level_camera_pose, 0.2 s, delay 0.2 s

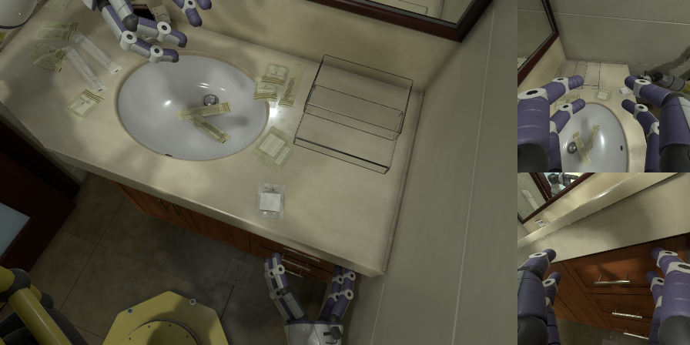R 166 1009 159, 0 7 100, 94 35 -3, 202, tips 29 -117 235, 29 116 235, -29 116 235, -29 -116 235. L -144 522 566, 82 48 -32, -34 -5 -94, 88, tips 29 57 235, 29 -57 234, -29 -57 234, -29 57 234. Camera 1682, 2 91 41, 100 -2 0
R541752290500507600594535497202t500500500i500500500m500500500r500500500 L464631392582548468466495406088t500500500i500500500m500500500r500500500

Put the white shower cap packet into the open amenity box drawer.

R541752290500507600594535498202 L479622376579558480483488402089r500501500
